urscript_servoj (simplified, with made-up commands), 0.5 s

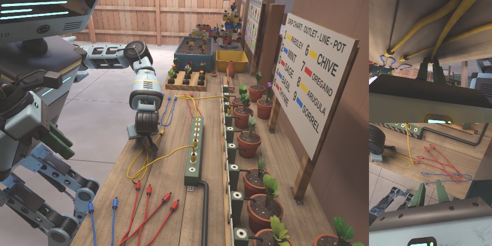R joints 126 84 -57 128 107 -92 14, 402 -344 1066, 39 25 -89, 55 -83 1, 27. L joints 131 -2 -122 83 117 -103 14, 422 90 816, -33 63 -70, -88 -47 0, 14. Torso joints 341. Base. Camera 691 -724 1370, -9 86 -50, 99 11 2
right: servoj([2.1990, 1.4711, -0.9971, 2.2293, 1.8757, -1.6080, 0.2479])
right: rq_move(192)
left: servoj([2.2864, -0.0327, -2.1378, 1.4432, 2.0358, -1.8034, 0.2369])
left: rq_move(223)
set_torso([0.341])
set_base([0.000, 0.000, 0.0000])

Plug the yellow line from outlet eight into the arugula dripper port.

right: servoj([2.2052, 1.4667, -0.9924, 2.2252, 1.8792, -1.6155, 0.2500])
left: servoj([2.4358, 0.0106, -2.0861, 1.5249, 2.0274, -1.7409, 0.3395])
left: rq_move(255)
set_torso([0.339])
